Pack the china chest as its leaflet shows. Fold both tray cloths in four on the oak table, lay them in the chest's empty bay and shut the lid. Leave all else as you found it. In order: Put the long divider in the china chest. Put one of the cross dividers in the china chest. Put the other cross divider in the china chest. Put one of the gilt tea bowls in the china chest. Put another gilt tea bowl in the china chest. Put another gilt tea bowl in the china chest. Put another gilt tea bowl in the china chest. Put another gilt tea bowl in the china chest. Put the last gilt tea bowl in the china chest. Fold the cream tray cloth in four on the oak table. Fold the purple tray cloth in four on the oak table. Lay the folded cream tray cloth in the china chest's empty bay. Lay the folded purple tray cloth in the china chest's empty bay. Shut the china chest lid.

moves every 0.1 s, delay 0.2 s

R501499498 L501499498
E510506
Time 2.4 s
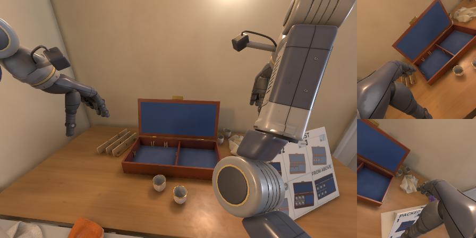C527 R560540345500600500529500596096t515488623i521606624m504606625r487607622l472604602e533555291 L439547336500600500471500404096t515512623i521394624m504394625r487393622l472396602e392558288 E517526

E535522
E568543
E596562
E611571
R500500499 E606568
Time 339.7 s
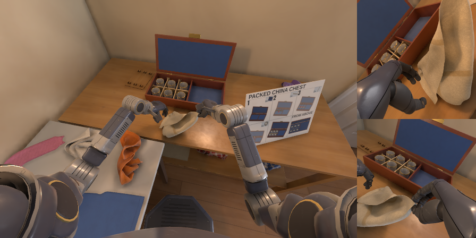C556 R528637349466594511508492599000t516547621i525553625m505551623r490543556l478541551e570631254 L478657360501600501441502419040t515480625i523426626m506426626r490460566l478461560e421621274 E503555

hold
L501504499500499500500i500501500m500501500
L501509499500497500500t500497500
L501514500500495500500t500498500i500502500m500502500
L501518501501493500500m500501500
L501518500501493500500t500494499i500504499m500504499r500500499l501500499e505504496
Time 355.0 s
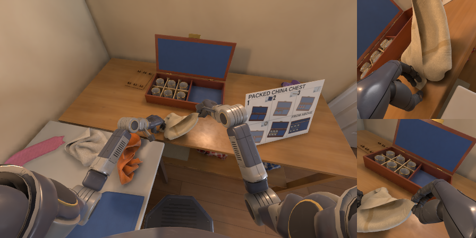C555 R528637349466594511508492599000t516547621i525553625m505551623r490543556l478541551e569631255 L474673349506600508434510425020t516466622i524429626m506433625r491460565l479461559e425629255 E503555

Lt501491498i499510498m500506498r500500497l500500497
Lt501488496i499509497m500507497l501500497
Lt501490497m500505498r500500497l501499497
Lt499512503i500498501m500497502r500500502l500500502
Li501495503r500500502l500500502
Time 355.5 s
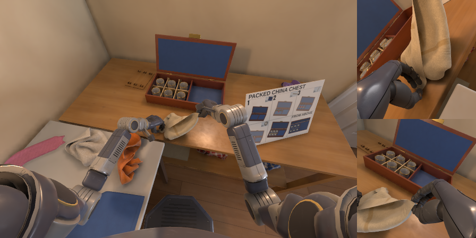C555 R528637349466594511508492599000t516547621i525553625m505551623r490543556l478541551e570631255 L474674349506600507434509425004t516458620i523439624m506439623r490460563l479461557e426629255 E503555

Li501494503
Lt498514504i501495502r500500502l500500502
Lt499514504
Lt499516504
L499502498t498517504
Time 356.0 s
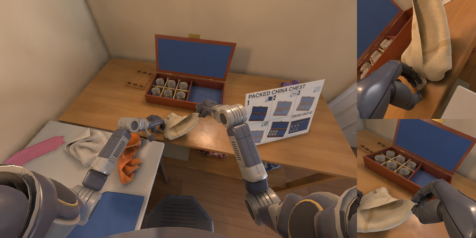C555 R528637349466594511508492599000t516547621i525553625m505551623r490543556l478541551e569631255 L474673349506599508434510425014t516463622i524434626m506435625r490460565l479461559e425629255 E503555

L498500497t498519503i500500499m500498500
L498497498t499519502
L499493498t499517501i500499499m500497500
R500498499 L499489499499499499500t500510500
R500496499 L497486499499498497500t500497499i500497500m500497500
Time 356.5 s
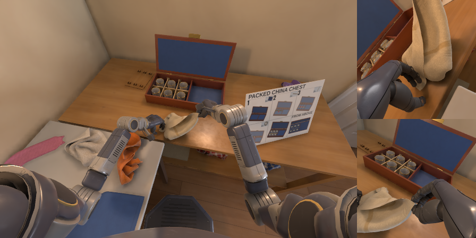C556 R528637349466594511508492599000t516547621i525553625m505551623r490543556l478541551e570631254 L474672349506600507434509425033t514481626i524433626m506433625r490460566l478461560e425629255 E503555

R500493500 L494485498498496494500t501491499
R499490501 L490485498496494491500t501493499i500496500m500496500
R499488501 L488485499495493489500
R499487501 L487485499495492488500t500502500i500496500m500495500
R499487501 L487485498495492488500
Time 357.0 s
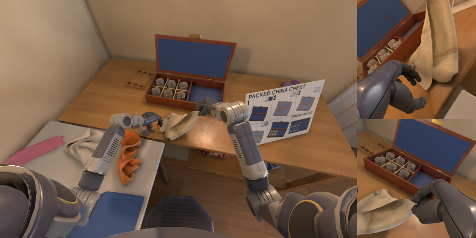C555 R527634349467594511509492599000t516547621i525553625m505551623r490543556l478541551e570630257 L471664348516599503441512420035t515479625i524429625m506429625r490460566l478461560e425629254 E503555

R499486501 L487485497495492488500t500503500i500496500m500496500
R500487501 L487486497495492488500t500503500
R500488501 L488488498495493489500t500503500i500497500m500497500
R499491500 L491491498496495492500
R500494500 L495494498498497495500m500499500
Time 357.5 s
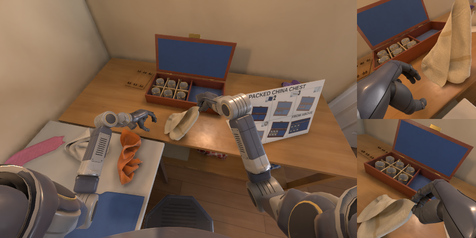C556 R527627350467594511509492599000t516547621i525553625m505551623r490543556l478541551e573628263 L465656347539592498458516411044t515482625i524424625m506424625r490460566l478461560e425629251 E503555

L498497499499498497500
hold
hold
R500499499
hold
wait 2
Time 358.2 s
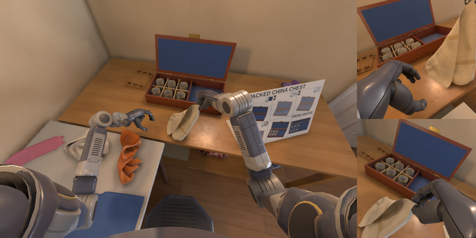C556 R527624351466594511509492599000t516547621i525553625m505551623r490543556l478541551e573627265 L463654347545589497463516409046t515484625i524423625m506422625r490460566l478461560e426630250 E503555

L501499499
L505501498500498503500
L510504497500496506500m500501500
L517508497499494509500e509503496
L522510496499493512500t500499500i500501500e511504497
L524510496499492513500m500501500e514504498
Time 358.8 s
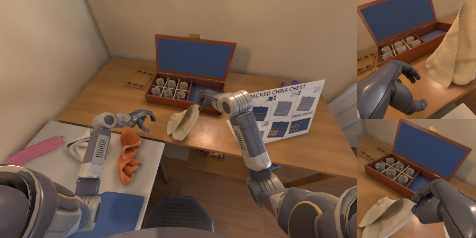C556 R527624351467594511508492599000t516547621i525553625m505551623r490543556l478541551e573627265 L466656347540592498466513407046t515484625i524423625m506423625r490460566l478461560e428630249 E503555

L525511495499491513500e513503501
L525511495499491514500t500499500m500501500
R500500499 L525511496499491514500t500498500
L523511496500492513500t500499500i500501500m500501500
L520511497500492511500
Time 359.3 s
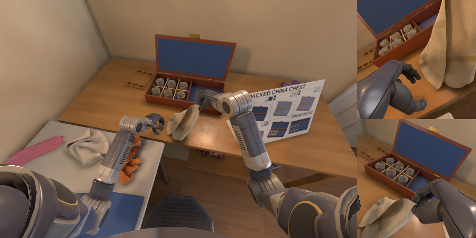C556 R527624351466594511509492599000t516547621i525553625m505551623r490543556l478541551e573627265 L478662345516599500479503402044t515483625i524424625m506424625r490460566l478461560e434632249 E503555

L515511497500494508500
L509510498500497504500
L505510498
L503509497
L504509497500500500500
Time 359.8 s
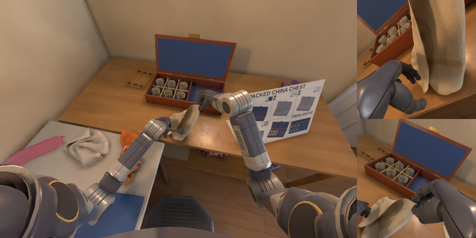C556 R527624351466594511509492599000t516547621i525553625m505551623r490543556l478541551e573627265 L486669344500600500489500401043t515482625i524425625m506425625r490460566l478461560e435631256 E503555

L503509498
L502507498
L501505499
L500503499
Li499500500
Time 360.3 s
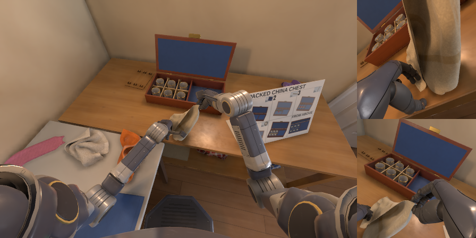C556 R527624351466594511508492599000t516547621i525553625m505551623r490543556l478541551e573627265 L488673343500600500489500401043t515482625i524425625m506425625r490460566l478461560e436632255 E503555

Lt501499500
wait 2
L500501498
L500499498i500501500
L500494499
L499489499
R500498499 L498486499500500499500
R500496499 L497485499500500497500t500501500i500499500e495499502
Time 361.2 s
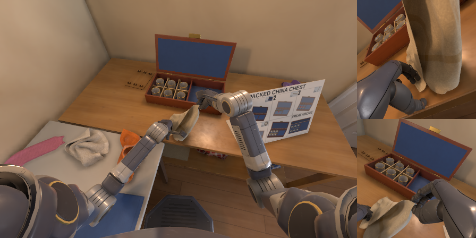C556 R527624351466594511508492599000t516547621i525553625m505551623r490543556l478541551e573627265 L488672343500600500489500401042t515482625i523425625m506425625r490460566l478461560e436632255 E503555

R500494500 L495485500500500494500
R500491500500501501500 L492486499499500491500m500499500
R500488501500502501500 L490487499498500488500
R500486501500502501500 L489487499498500486500t500501500i500499500m500498500
R501486501500501501500 L488487499498500485500m500499500
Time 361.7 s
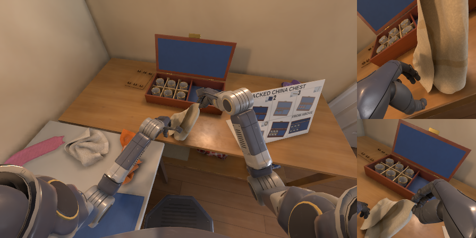C556 R527622351466593511509492599000t516547621i525553625m505551623r490543556l478541551e574626267 L486664343509600499489500401043t515482625i523425625m506425625r490460566l478461560e435632253 E503555

R501486501500501501500 L488487499499500485500t500501500i500498500m500499500
R501486501500502501500 L489488499499500485500t500501500
R501484502501502501500 L489488499498500484500t500501500m500499500
R500483501501502501500 L491490498498500485500t500501500
R500482501501503501500 L493491498499499485500t500501500i500499500m500499500
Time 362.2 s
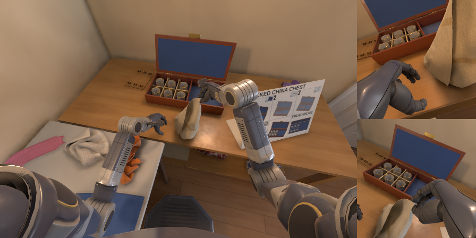C556 R527614352465593512513492599000t516547621i525553625m505551623r490543556l478541551e575623273 L481657343537593497489501401045t515483625i523423625m506423625r490460566l478461560e438633247 E503555

R501480500501504501500e504490514 L496492498499499485500t500501500
R502478500501504501500e504488515 L498493498499499486500t500502500m500499500
R502477500501504501500e502488515 L499494498499498486500
R501477500501504501500e501489515 L500494497499498485500i500499500m500499500
R501477500502505501500 L500494497499498485500
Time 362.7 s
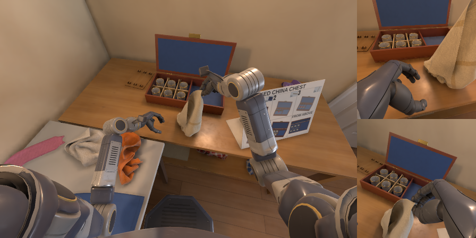C556 R528604354464592516519491598000t516547621i525553625m505551623r490543556l478541551e576618280 L479652342562578495491501400048t515484625i523422625m506422625r490460566l478461560e441633244 E503555

R501477501502505501500 L501494497499498486500t500501500i500498500m500499500
R501477501501504501500 L500494498499498486500i500499500
R502478500501504501500 L500495497499498486500i500499500m500499500
R502480500501504501500 L501496497499499488500
R501483500501504501500 L501496498499499489500
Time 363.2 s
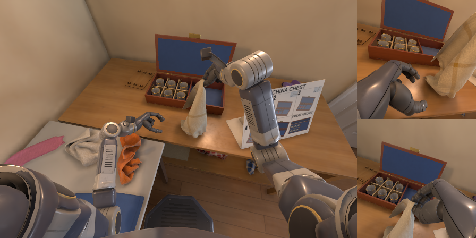C556 R528591355464591521527489596000t516547621i525553625m505551623r490543556l478541551e576611288 L480648342581558497495501400051t515486625i523420625m506421625r490460566l478461560e445634241 E503555

R500488499 L500497498499499492500
R500492499501501500500 L500498498499499495500
R501496499
hold
hold
